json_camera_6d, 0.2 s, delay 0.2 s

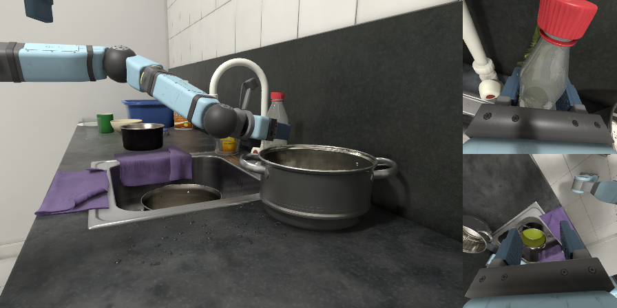R -271 -178 367, 0 98 22, -100 -1 2, 60. L 115 -60 762, 80 7 60, 58 19 -80, 53. Camera 395, 0 -98 -22
{"right": {"position": [-0.271, -0.178, 0.367], "rotation": [-0.025, 0.219, -0.975, -1.000, -0.008, 0.024], "gripper": 0.060}, "left": {"position": [0.115, -0.060, 0.762], "rotation": [0.166, -0.980, -0.109, 0.576, 0.186, -0.796], "gripper": 0.053}}

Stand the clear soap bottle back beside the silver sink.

{"right": {"position": [-0.272, -0.177, 0.367], "rotation": [-0.026, 0.220, -0.975, -1.000, -0.008, 0.024], "gripper": 0.060}, "left": {"position": [0.149, -0.020, 0.796], "rotation": [0.165, -0.981, -0.106, 0.585, 0.184, -0.790], "gripper": 0.048}}
